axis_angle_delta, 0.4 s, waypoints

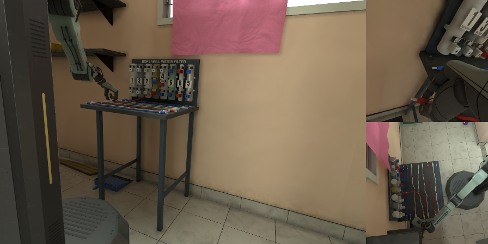R 791 266 710, 14 11 -98, 63 -78 0, 0, tips 19 42 148, 22 69 150, 8 53 81, -13 49 73. Base. Camera -565 -648 887, 95 23 -20, 24 -97 5

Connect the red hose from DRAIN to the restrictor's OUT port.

position: -0.2 -0.6 2.0; rotation: 0.13 -0.42 -0.90 5.9; gripper: 0.0; thumb: 0.2 1.7 -0.5; index: 0.2 -1.6 -0.6; middle: 0.0 0.1 -0.4; ring: 0.0 0.2 -0.5
base: 0.0 0.0 0.0
